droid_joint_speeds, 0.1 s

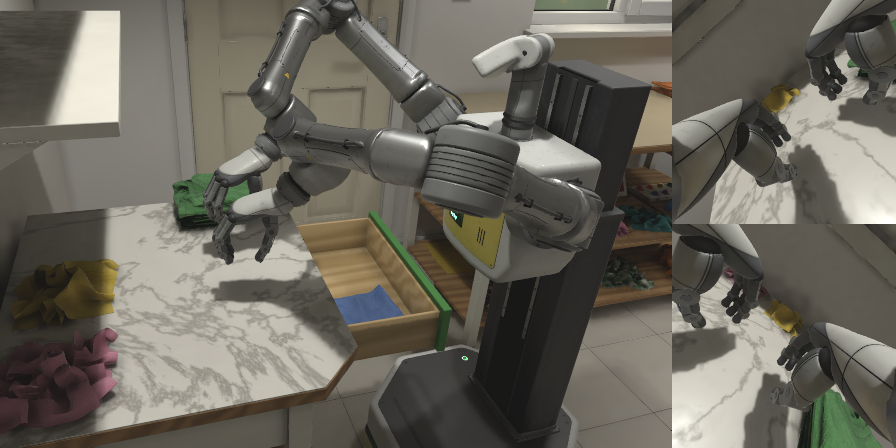R joints 131 56 -122 110 -105 40 -100, 616 -103 879, 15 1 -99, 97 18 15, 37, tips 14 25 134, 25 77 135, 7 78 135, -11 78 132. L joints 113 52 -94 107 -110 59 -104, 618 33 880, 15 -2 -99, -96 22 -15, 37, tips 14 -24 134, 25 -78 136, 7 -77 135, -11 -78 131. Torso joints 477. Base. Camera 779 946 1457, -30 -82 -49, -95 32 5

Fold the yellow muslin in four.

[-0.21, -0.23, 0.03, -0.63, 0.37, 0.07, -0.27, 0.65, 0.000, 0.000, 0.000, 0.001, 0.018, 0.000, 0.000, 0.000, 0.000, 0.000, 0.000, 0.000, -0.17, -0.16, -0.02, -0.74, 0.33, -0.13, -0.65, 0.64, 0.000, 0.000, 0.000, 0.000, 0.000, 0.000, 0.000, 0.000, 0.000, 0.000, 0.000, 0.000, 0.000, 0.000, 0.000, 0.00]
